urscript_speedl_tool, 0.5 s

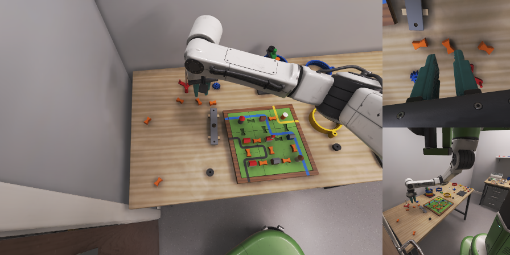R 34 552 400, 0 100 0, -99 0 -17, 24. Base. Head -30 65. Camera 646, 0 91 42, 100 0 0

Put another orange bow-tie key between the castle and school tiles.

speedl(in_tool([-0.020, 0.005, 0.059, 0.00, 0.01, -0.46]), a=5)
rq_move(190)
set_base([0.000, 0.000, 0.000])
set_head([0.00, 0.00])
